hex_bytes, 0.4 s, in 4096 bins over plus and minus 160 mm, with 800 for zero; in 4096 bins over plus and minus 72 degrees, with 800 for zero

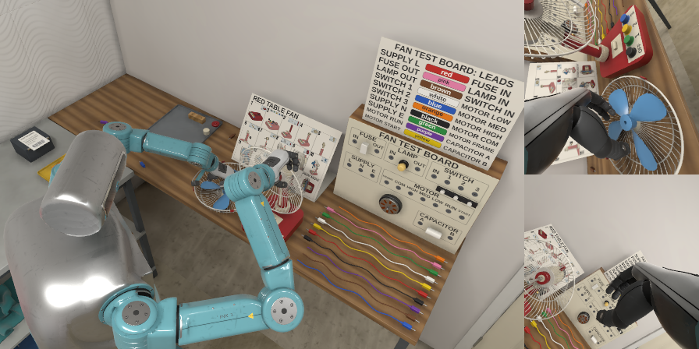R 86 811 800, 43 85 30, 38 -47 79, 34, tips 15 23 125, 21 71 125, 4 71 126. L -134 1167 1118, -25 87 42, -97 -24 -9, 56, tips 15 -11 125, 21 -82 126, 4 -83 125. Base. Camera 1281, 2 71 70, 100 -2 0

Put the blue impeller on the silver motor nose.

800800800800800800A5480080080080080080080080080070E70E90184A9BB5F1693800800800800800800800800800800800800
